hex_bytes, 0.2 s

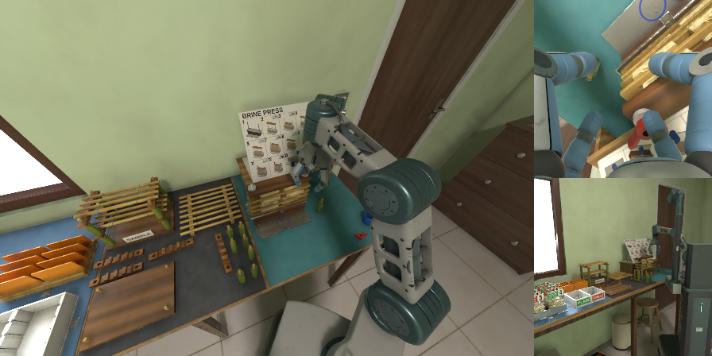R 159 465 462, 0 100 0, -38 0 92, 74, tips 0 -47 157, 47 0 157, 0 46 157, -47 0 157. Base. Head 25 45. Camera 706, 0 71 71, 100 0 0

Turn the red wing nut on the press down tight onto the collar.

7C993380280080080087E800800800800800800800800800800800800800800800800800
